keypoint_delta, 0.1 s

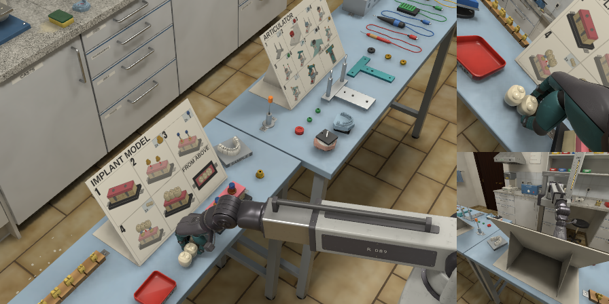R -118 1319 909, -1 100 0, -92 0 39, 30, tips 15 19 122, 21 64 123, 4 63 123, -12 64 120, -27 61 108. Base. Camera 2227, -1 71 70, 100 1 0

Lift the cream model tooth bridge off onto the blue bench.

R500509500486500506514501494t499521494i499489497m500495498r500497499l500499500 B500500500
